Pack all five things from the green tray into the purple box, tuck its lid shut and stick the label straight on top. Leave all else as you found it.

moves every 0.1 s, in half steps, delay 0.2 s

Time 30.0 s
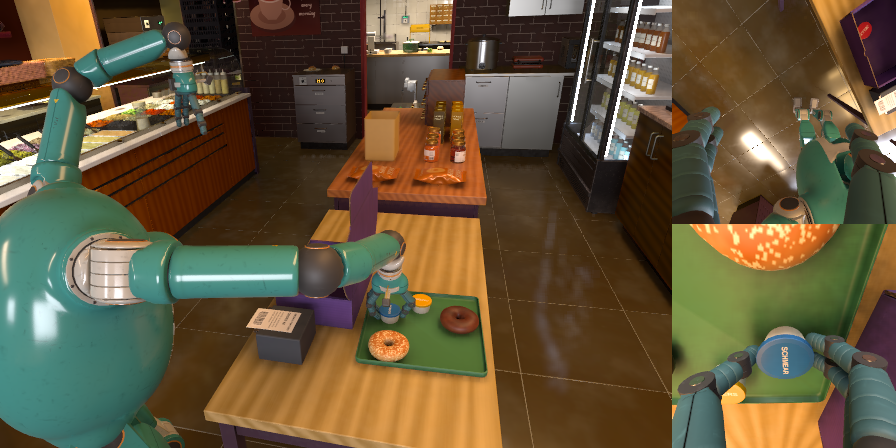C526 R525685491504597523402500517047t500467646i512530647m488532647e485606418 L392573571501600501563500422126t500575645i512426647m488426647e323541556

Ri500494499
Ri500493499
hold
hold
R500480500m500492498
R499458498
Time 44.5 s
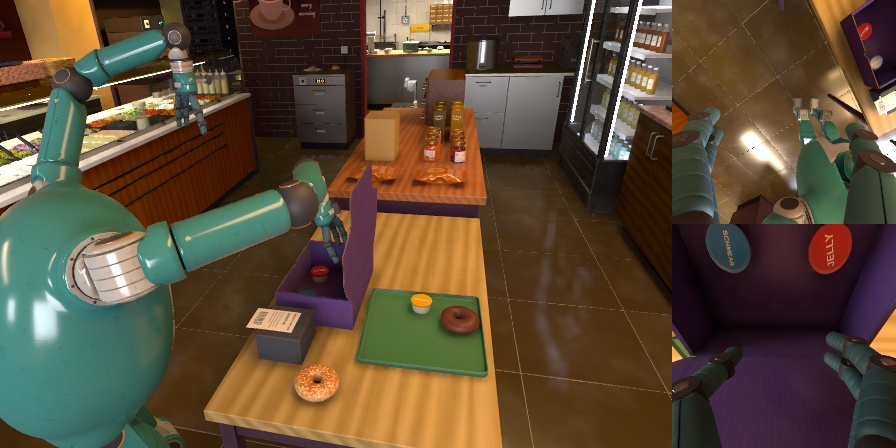C526 R494656532531595492522501598087t500447645i512552647m488551647e470591460 L392573571501600501563500422126t500575645i512426647m488426647e323541556

R518590523
R516600506
R513592501502500499500
R508572499
R504552498
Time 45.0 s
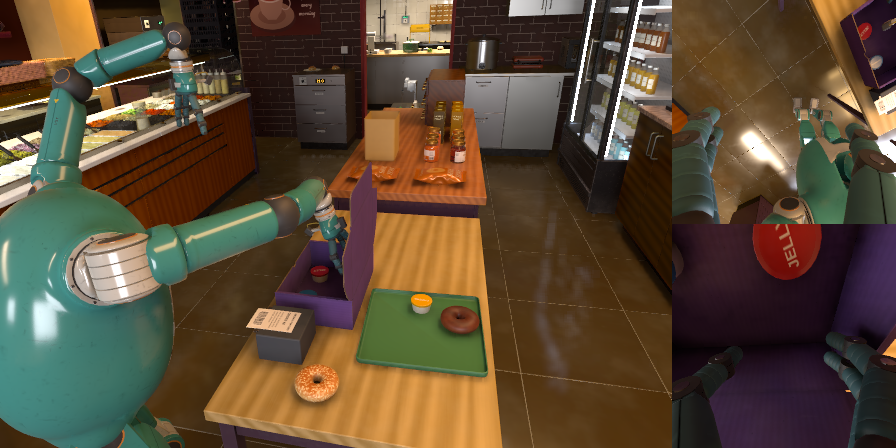C526 R498676537533594491525500597087t500447645i512552647m488551647e461606471 L392573571501600501563500422126t500575645i512426647m488426647e324541556

R502536499
R502526499
R500514500
hold
hold
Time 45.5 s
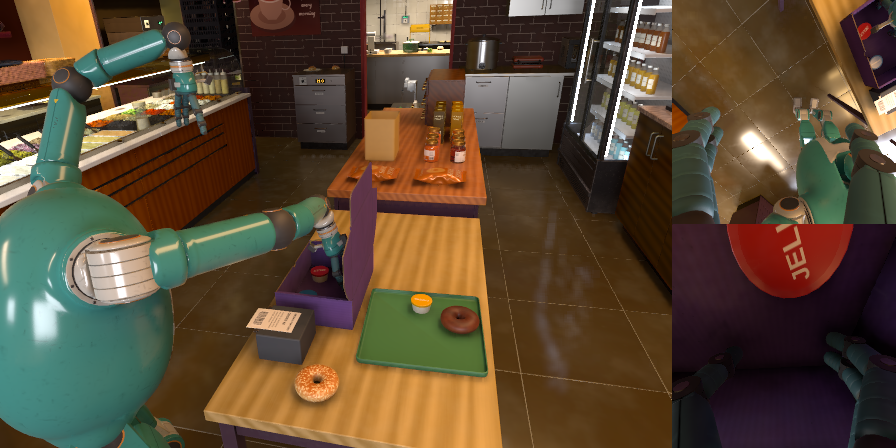C526 R498686537533594492525500597087t500447645i512552647m488551647e459612472 L392573571501600501563500422126t500575645i512426647m488426647e323541556

R500480500t500495500i500505500m500506500e506478498
R497456499t500487500i500514500m500514500e516464491
R492428492i500514500m500514500e528450479
R484414483t500490500e536442467
R478404468501502502500e541432454
